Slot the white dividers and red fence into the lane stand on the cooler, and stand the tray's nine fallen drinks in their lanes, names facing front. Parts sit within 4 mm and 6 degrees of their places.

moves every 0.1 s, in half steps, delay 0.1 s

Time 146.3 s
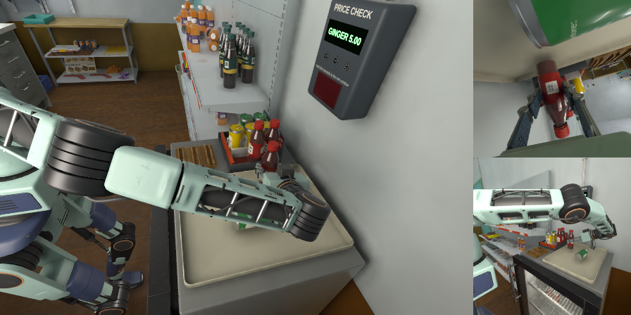C539 R530613376492543590400499492051e453551311

R500516498
R500510500
hold
R500502500500500500517
hold
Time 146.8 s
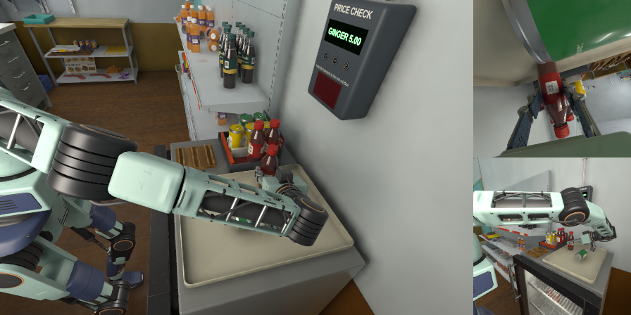C539 R530616376492543590400499492051e454553311

hold
hold
R500498498498500500500
R500486500492506500500
R498472502484516499500
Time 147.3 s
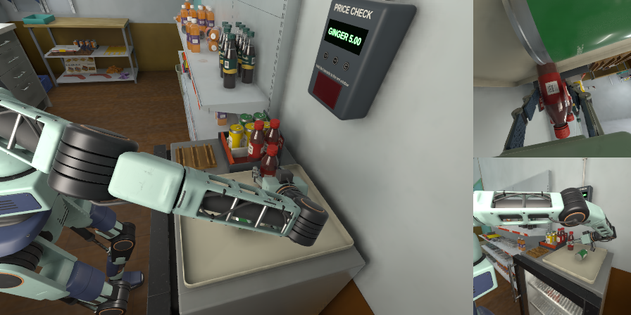C539 R530616376492544589400499492068e453550310

R496462502476530501500
R496458500472544503500
R494456502470554505500
R494462504470560509500
R494468506469566513500
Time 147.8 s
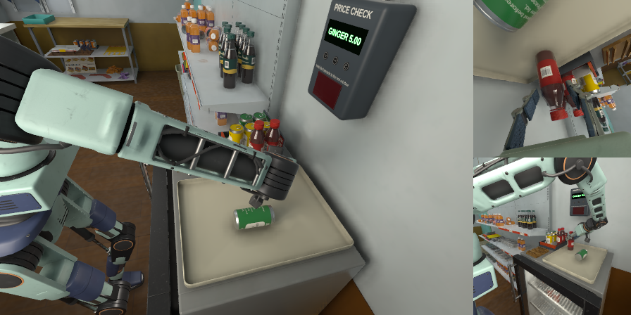C539 R529605376523565573405498531068e438512307

R496474506473568517500
R498476506477568517500
R500480504481564517500
R500482502483562517500e477440643
R502482504487562520500e481462635
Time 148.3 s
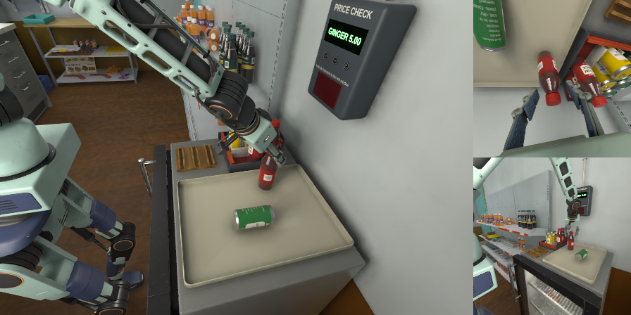C539 R528599376546582533442499582068e428485340

R502484504491562520500e487482626
R504488504493564522500e494500614
R504492504493568524500e504514604
R504494502495570524500e515526591
R504494502499572522500
